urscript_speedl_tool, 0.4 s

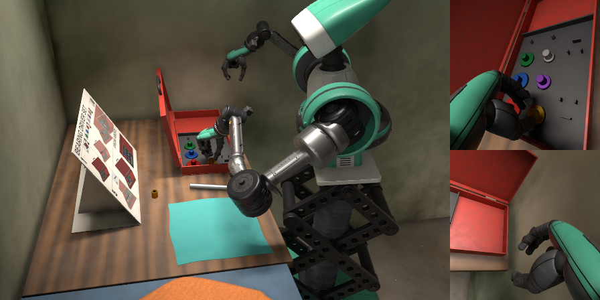R 55 605 1599, 0 100 1, -97 0 26, 36, tips 15 21 125, 24 72 126, 6 72 125, -10 40 66, -21 40 59. L -25 759 1236, 1 100 0, 77 0 -64, 16, tips 15 -30 124, 24 -60 125, 6 -62 125, -10 -43 56, -22 -41 51. Base. Camera 810, 1 51 86, 100 -3 0

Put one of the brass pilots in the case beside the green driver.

speedl(in_tool([0.000, 0.000, 0.000, 0.00, 0.00, 0.00]), a=5) # right
rq_move(160) # right
set_thumb([0.000, 0.000, 0.000]) # right
set_index([0.000, 0.000, 0.000]) # right
set_middle([0.000, 0.000, 0.000]) # right
set_ring([0.000, 0.000, 0.000]) # right
set_little([0.000, 0.000, 0.000]) # right
speedl(in_tool([-0.154, 0.052, -0.053, 0.00, 0.00, 0.00]), a=5) # left
rq_move(163) # left
set_thumb([-0.001, 0.020, 0.000]) # left
set_index([0.000, -0.026, 0.000]) # left
set_middle([0.000, -0.022, 0.000]) # left
set_ring([0.001, 0.005, 0.017]) # left
set_little([-0.001, 0.005, 0.013]) # left
set_base([0.000, 0.000, 0.000])
